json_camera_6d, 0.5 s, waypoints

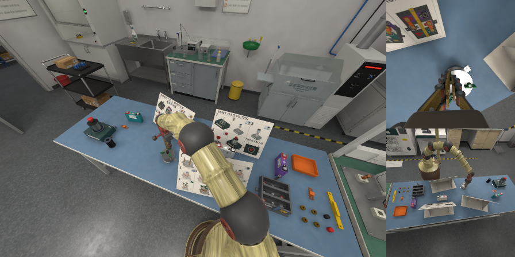R -179 136 965, 0 66 75, 60 60 -53, 3. Base. Camera 921, 0 -66 -75
{"arm": {"position": [-0.179, 0.136, 0.965], "rotation": [0.798, -0.452, 0.398, 0.602, 0.600, -0.527], "gripper": 0.003}, "base": [0.000, 0.000, 0.000]}

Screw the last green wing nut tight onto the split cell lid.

{"arm": {"position": [-0.178, 0.135, 0.964], "rotation": [0.873, 0.365, -0.322, -0.487, 0.660, -0.571], "gripper": 0.000}, "base": [0.000, 0.000, 0.000]}
